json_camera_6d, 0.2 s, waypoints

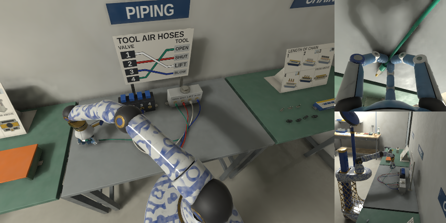R -429 171 843, -5 64 76, 12 76 -64, 5, tips 0 -14 134, 8 5 134, -7 5 134. Base. Camera 1605, 0 -65 -76
{"arm": {"position": [-0.429, 0.171, 0.843], "rotation": [0.992, -0.055, 0.118, 0.118, 0.763, -0.635], "gripper": 0.005, "thumb": [0.000, -0.014, 0.134], "index": [0.008, 0.005, 0.134], "middle": [-0.007, 0.005, 0.134]}, "base": [0.000, 0.000, 0.000]}

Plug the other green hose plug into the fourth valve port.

{"arm": {"position": [-0.429, 0.171, 0.844], "rotation": [0.992, -0.055, 0.118, 0.118, 0.763, -0.635], "gripper": 0.000, "thumb": [0.000, 0.002, 0.123], "index": [-0.007, -0.004, 0.119], "middle": [0.009, -0.005, 0.118]}, "base": [0.000, 0.000, 0.000]}
